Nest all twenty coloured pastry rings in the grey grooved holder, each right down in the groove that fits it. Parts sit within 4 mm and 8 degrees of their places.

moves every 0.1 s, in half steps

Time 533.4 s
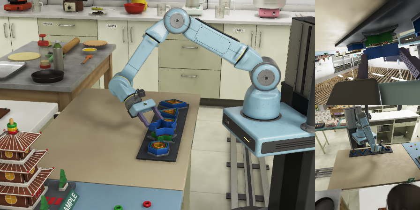C521 R492668630556560443571501570064e517578675

hold
R500502500
hold
R500500500
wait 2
R500502500
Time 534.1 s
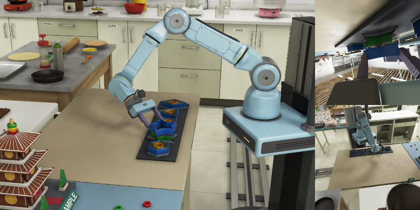C521 R492669630556560443571501570064e517578675

R500512500500498500500
R498522502
R498528502
R500530500
R500526500
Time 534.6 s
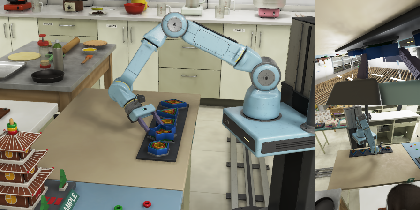C521 R492674630556560443571501571064e515582675

R500518500
R500510500
hold
hold
R500500500500500500510
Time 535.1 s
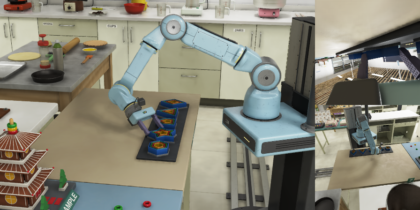C521 R492677630556560443571500571064e514584675

hold
R500496500
R498492498
R498486498
R500476500
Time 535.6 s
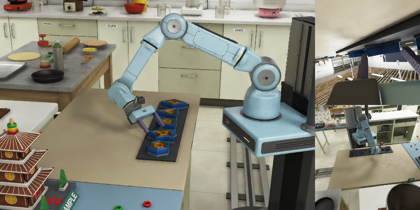C521 R492675630556560443571500571072e514583674

R500454500
R500434500
R500416500
R500406500
R502416500500500500500
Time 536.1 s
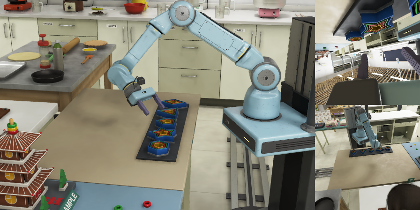C521 R492654630556561443571501571072e521570675

R502438500
R500460500
R498476500
R500490500
hold
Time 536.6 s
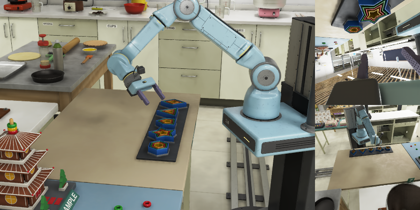C521 R492646630556560443571500571072e526565675

hold
hold
hold
hold
hold
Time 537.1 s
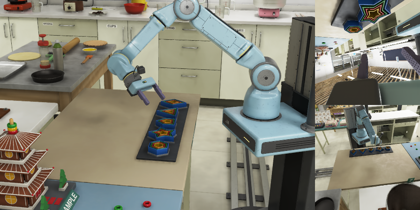C521 R492646630556560443571501571072e526565675

hold
hold
